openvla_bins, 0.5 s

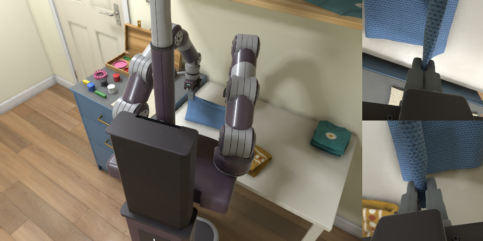R 245 -52 1348, -1 73 68, 39 -63 68, 14. L 54 -122 1399, 0 73 68, -38 63 -68, 5. Base. Camera 1751, 0 -73 -68

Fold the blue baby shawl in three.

133 128 145 128 128 128 20 134 128 148 128 128 128 12 128 128 128
